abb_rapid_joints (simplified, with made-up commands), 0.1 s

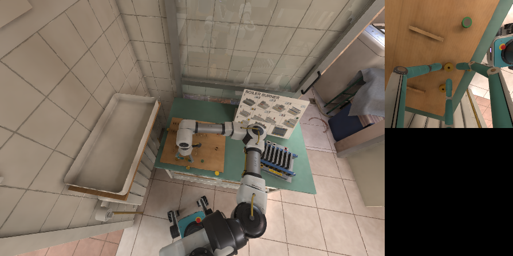R joints 89 44 -83 111 -96 93 107, 470 -109 51, 0 0 -100, -77 64 0, 36, tips 0 -25 200, 21 12 199, -21 12 199. Torso joints 244. Base. Camera 161 -31 991, 47 -18 -86, -36 -93 0
MoveAbsJ [89.0,43.7,-82.9,111.1,-96.0,93.3,106.7], v10, fine, tool0;
g_MoveTo 36.2;
Set_thumb [0.0,-24.7,199.6];
Set_index [20.9,12.5,199.4];
Set_middle [-21.0,12.4,199.4];
Set_torso [243.8];
Set_base [0.0,0.0,0.0];

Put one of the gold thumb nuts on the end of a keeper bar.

MoveAbsJ [88.8,43.7,-83.0,111.0,-96.2,93.1,106.7], v10, fine, tool0;
g_MoveTo 36.5;
Set_thumb [0.0,-24.5,199.6];
Set_index [21.3,12.6,199.5];
Set_middle [-21.3,12.5,199.5];
Set_base [0.0,-0.2,0.0];
